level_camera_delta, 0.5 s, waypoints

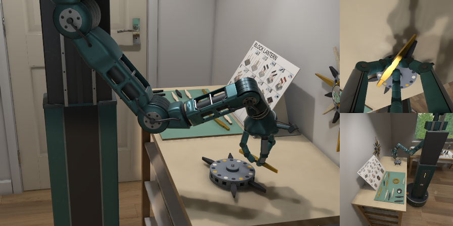R 279 655 1225, 1 100 3, -80 3 -59, 17, tips 0 -20 152, 13 7 152, -14 8 152. Base. Camera 742, 1 39 92, 100 -2 0

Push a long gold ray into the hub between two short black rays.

R482501383497528502496t500502499i499498499m501500500 B500500500
